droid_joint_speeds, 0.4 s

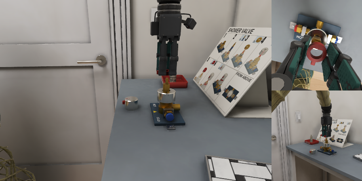R joints 155 31 10 95 -36 -66 35, 737 -414 157, -1 0 -100, -39 -92 0, 34. Torso joints 470. Base. Camera 429 -877 278, 38 86 -33, 91 -41 -1

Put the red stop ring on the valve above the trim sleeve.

[-0.04, 0.00, 0.01, -0.02, 0.00, 0.01, 0.00, 0.77, -0.003, 0.000, 0.000, 0.000]
